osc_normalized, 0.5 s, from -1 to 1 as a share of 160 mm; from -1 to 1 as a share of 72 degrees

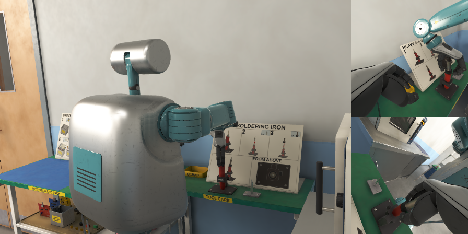R 477 -33 134, 1 0 -100, -79 -61 -1, 34, tips 15 22 124, 21 71 125, 4 71 125. L 415 167 199, 7 -50 -86, -100 0 -8, 21, tips 15 -29 124, 21 -65 126, 4 -65 125. Base. Camera -626 -941 586, 67 72 -17, 72 -69 -7

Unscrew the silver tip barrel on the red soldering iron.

[-0.002, 0.002, -0.003, -0.001, -0.001, -0.779, 0.30, 0.000, 0.000, 0.000, 0.000, 0.000, 0.000, 0.000, 0.000, 0.000, 0.000, 0.000, 0.000, 0.000, 0.000, 0.000, 0.56, 0.000, 0.000, 0.000, 0.000, 0.000, 0.000, 0.000, 0.000, 0.000, 0.000, 0.000, 0.000]
